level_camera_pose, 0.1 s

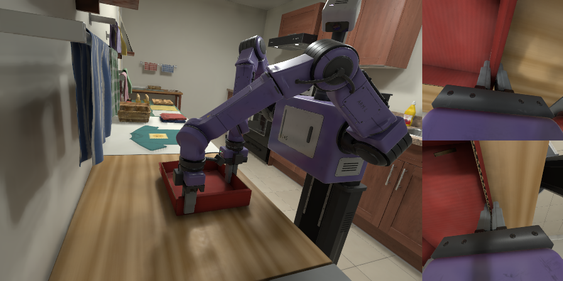R 110 370 737, 0 100 1, 93 -1 36, 6. L -27 367 535, -1 100 2, 36 3 -93, 15. Base. Camera 393, 3 30 95, 99 -11 0
R527592434500600501593499536006 L493592384499600502536503407015 B500500500

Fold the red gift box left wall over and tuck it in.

R527593434501600501593499536000 L493592383500600501536501407008
